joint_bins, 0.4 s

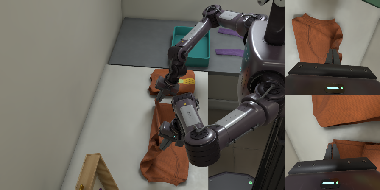R joints 66 53 -93 110 -56 -39 44, 480 -193 46, 40 0 -92, -92 -2 -40, 3. L joints 89 51 -110 128 -66 -37 74, 416 167 109, 41 0 -91, 91 2 41, 2. Torso joints 766. Base. Camera 328 1131 1245, 13 -74 -66, -99 -17 -1

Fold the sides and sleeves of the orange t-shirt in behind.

127 129 127 129 131 126 127 0 126 129 127 129 130 125 127 2 128 128 128 128
